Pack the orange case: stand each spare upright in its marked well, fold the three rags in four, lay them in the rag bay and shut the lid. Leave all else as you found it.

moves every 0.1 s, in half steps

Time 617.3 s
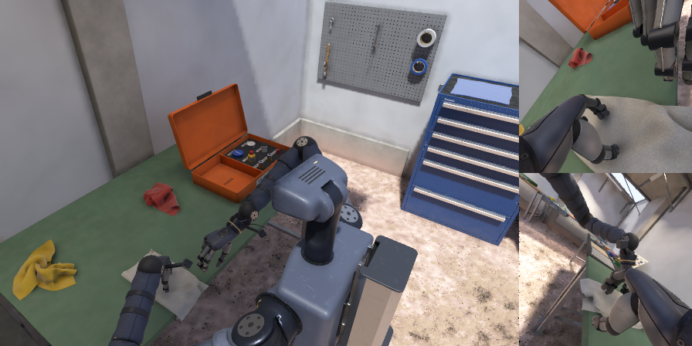C536 R462734441467588467435453440050t515514625i524579626m506580625r490540566l479539559e544664519 L424748435500600500520500402056t515488624i524418626m507418625r490460566l478461560e426709332

R493484533513514485500 L505498496501498502500
R491482537517516482500 L505494496504494502500
R491480537518516481500 L503486498507490502500
R486482541518516484500 L502476499510486503500
R475490557511514489500 L502470499514482505500i500500501
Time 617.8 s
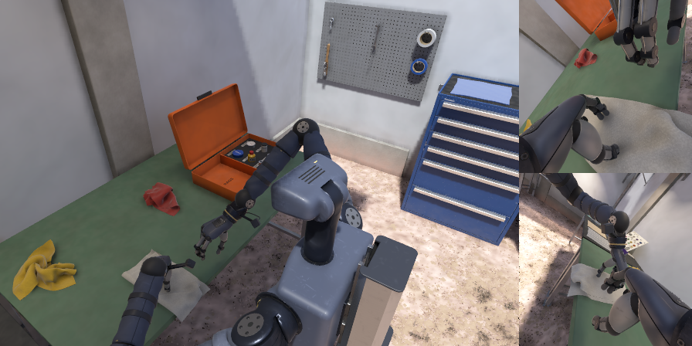C536 R460730451477596484421472445050t515514625i524579626m506580625r490540566l479539559e541641508 L425746435498600505527505404055t515488624i524418625m507418626r490460566l478461560e427709330

R467498568507512492500 L502468499515480506500
R468504570504510495500 L502468499515478506500
R471504560502508496500 L502468499515480506500
R473502551502506499500 L500470497515482506500
R477500543502504499500 L500476497511484504500
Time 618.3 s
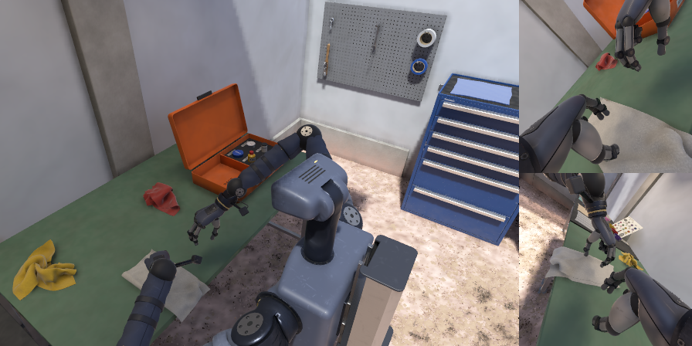C536 R452730468481597489415478451050t515514625i524579626m506580625r490540566l479539559e546653516 L425737435491598518543520412055t515488624i524418626m507418626r490460566l478461560e428710326

R481502535502504499500 L502482499508488504500
R486502528502504499500 L501484502507490502500
R490500520 L502490499506492501500
R493498510500502500500 L502494499504496502500
hold
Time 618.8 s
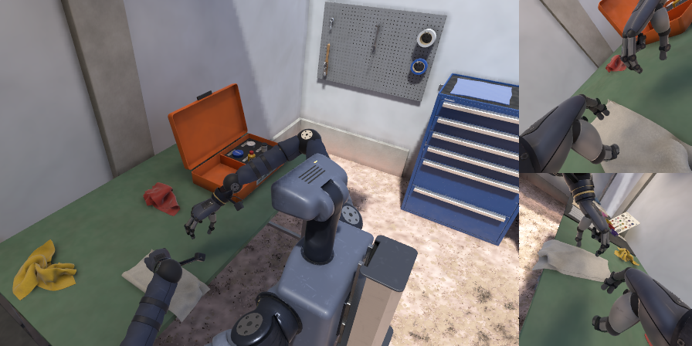C536 R449730475482598490414479454050t515514625i524579626m506580625r490540566l479539559e546658518 L425734435487597522550526417055t515488624i524418626m507418626r490460566l478461560e428711326

L500498500500500500500
hold
hold
L500500500 B497500500
B487500500
B471500500
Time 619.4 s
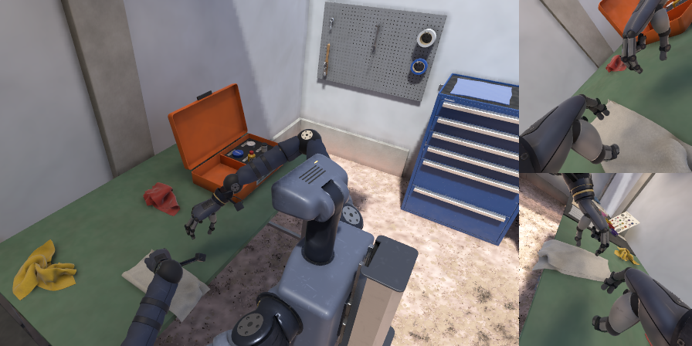C536 R450731474482598490414479454050t515514625i524579626m506580625r490540566l479539559e548657517 L426734434487597522550526417055t515488624i524418626m507418626r490460566l478461560e430711324

B457500500
R509494495 B449500500
B449500500
B456500500
B469500500
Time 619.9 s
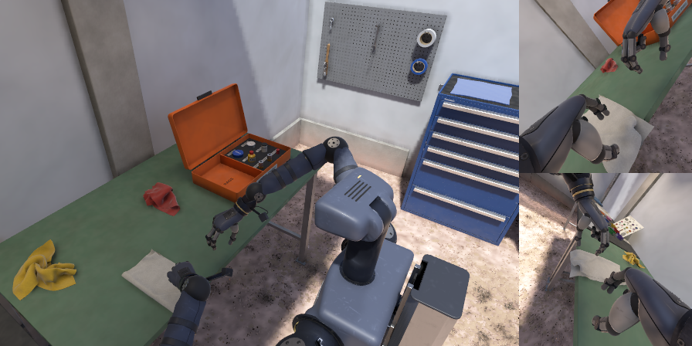C536 R471730460481598490414479454050t515514625i524579626m506580625r490540566l479539559e568658503 L447733420486596523550526417055t515488624i524418626m507418626r490460566l478461560e450711311

B485500500
hold
hold
hold
hold
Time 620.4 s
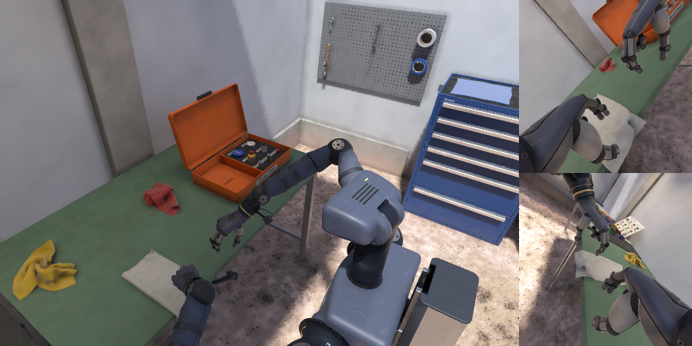C536 R473731458482598490414479454050t515514625i524579626m506580625r490540566l479539559e571658501 L450734418487597522550526417055t515488624i524418626m507419626r490460566l478461560e453711309

hold
hold
hold
L500502500501498502500t500502500i500498500m500497500
L503502498505496504500
